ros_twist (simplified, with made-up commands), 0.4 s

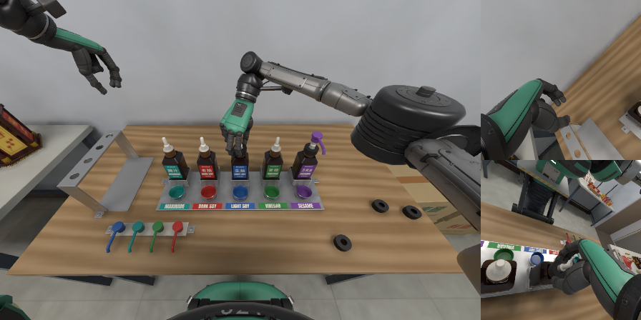R 495 -1 179, 0 0 -100, -88 47 0, 34, tips 15 23 124, 24 71 125, 6 73 125, -10 40 63, -21 39 58. L 583 366 332, 0 0 -100, -98 21 0, 28, tips 15 -25 125, 23 -69 126, 6 -68 125, -10 -40 66, -22 -39 60. Base. Head 0 41. Camera 128 0 518, 68 0 -73, 0 -100 0

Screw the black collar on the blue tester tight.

right_twist: {linear: {x: 0.000, y: -0.001, z: -0.002}, angular: {x: 0.00, y: 0.01, z: -0.99}}
right_gripper: {position: 0.019}
right_thumb: {thumb_x: -0.005, thumb_y: -0.021, thumb_z: 0.011}
right_index: {index_x: 0.000, index_y: 0.013, index_z: 0.006}
right_middle: {middle_x: 0.000, middle_y: 0.010, middle_z: 0.006}
right_ring: {ring_x: 0.000, ring_y: 0.000, ring_z: -0.010}
right_little: {little_x: 0.001, little_y: 0.000, little_z: -0.005}
left_twist: {linear: {x: 0.000, y: 0.000, z: 0.000}, angular: {x: 0.00, y: 0.00, z: 0.00}}
left_gripper: {position: 0.028}
left_thumb: {thumb_x: 0.000, thumb_y: 0.000, thumb_z: 0.000}
left_index: {index_x: 0.000, index_y: 0.000, index_z: 0.000}
left_middle: {middle_x: 0.000, middle_y: 0.000, middle_z: 0.000}
left_ring: {ring_x: 0.000, ring_y: 0.000, ring_z: 0.000}
left_little: {little_x: 0.000, little_y: 0.000, little_z: 0.000}
cmd_vel: {linear: {x: 0.000, y: 0.000}, angular: {z: 0.000}}
head: {pan: 0.00, tilt: 0.00}
